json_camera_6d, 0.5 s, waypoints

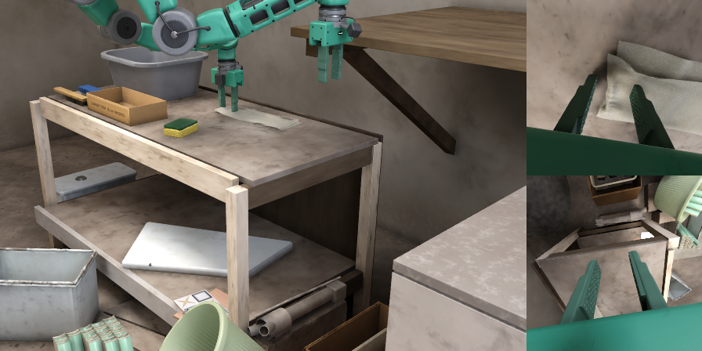R 158 -227 1430, 0 93 37, -67 27 -69, 41. L -119 -227 2062, 2 94 35, 74 22 -64, 48. Base. Camera 1181, 0 -93 -36
{"right": {"position": [0.158, -0.227, 1.430], "rotation": [0.740, 0.248, -0.625, -0.672, 0.268, -0.690], "gripper": 0.041}, "left": {"position": [-0.119, -0.227, 2.062], "rotation": [0.673, -0.269, 0.689, 0.740, 0.221, -0.635], "gripper": 0.048}, "base": [0.000, 0.000, 0.000]}

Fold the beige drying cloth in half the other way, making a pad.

{"right": {"position": [0.158, -0.227, 1.429], "rotation": [0.741, 0.243, -0.626, -0.672, 0.265, -0.692], "gripper": 0.041}, "left": {"position": [-0.113, -0.217, 2.059], "rotation": [0.673, -0.268, 0.690, 0.740, 0.223, -0.635], "gripper": 0.024}, "base": [0.000, 0.000, 0.000]}
